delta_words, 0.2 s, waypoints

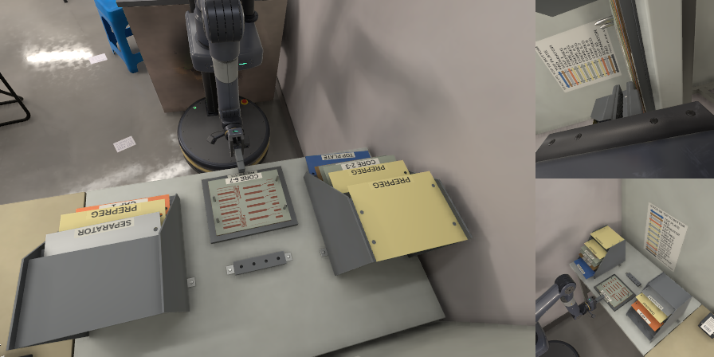R -25 757 417, 23 8 -97, -2 100 7, 9. Base. Camera 798, 7 89 45, 100 -8 0

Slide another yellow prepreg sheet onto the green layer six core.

R left 29 up 16 tipaway 0 open 4
